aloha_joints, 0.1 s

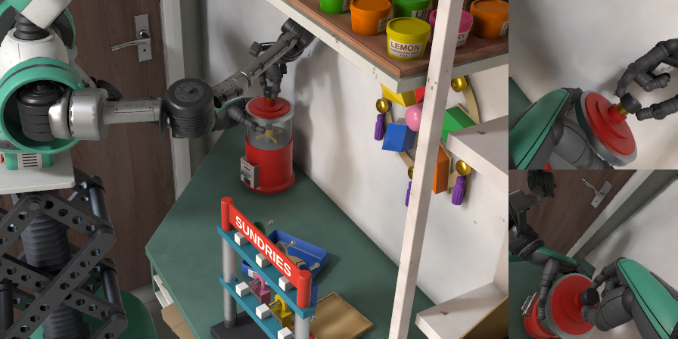R joints 94 21 -74 55 114 -86 -66, 571 -43 270, 1 0 -100, -20 98 0, 15, tips 15 27 124, 15 70 125, 7 44 74, -10 40 66, -21 39 60. L joints 31 11 -57 101 -48 -70 155, 566 -38 192, 84 -51 -16, -52 -85 0, 96, tips 14 14 122, 20 -111 120, 4 -110 125, -13 -109 121, -29 -103 103. Torso joints 281. Base. Camera 72 -1568 1147, 24 79 -57, 96 -29 0
[0.538, 0.184, -0.996, 1.763, -0.841, -1.226, 2.711, 1.00, 0.014, 0.014, 0.122, 0.020, -0.111, 0.120, 0.004, -0.110, 0.125, -0.013, -0.109, 0.121, -0.029, -0.103, 0.103, 1.639, 0.358, -1.300, 0.965, 1.992, -1.504, -1.150, 0.16, 0.015, 0.027, 0.124, 0.015, 0.070, 0.125, 0.007, 0.044, 0.074, -0.010, 0.040, 0.066, -0.021, 0.039, 0.060, 0.281, 0.000, 0.000, 0.000]

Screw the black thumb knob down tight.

[0.537, 0.184, -0.995, 1.767, -0.841, -1.227, 2.711, 0.99, 0.012, -0.011, 0.126, 0.021, -0.106, 0.122, 0.005, -0.094, 0.126, -0.013, -0.098, 0.124, -0.029, -0.102, 0.104, 1.647, 0.552, -1.364, 1.320, 1.846, -1.195, -0.583, 0.14, 0.015, 0.029, 0.124, 0.015, 0.070, 0.125, 0.007, 0.044, 0.074, -0.010, 0.040, 0.066, -0.021, 0.039, 0.059, 0.281, 0.000, 0.000, 0.000]
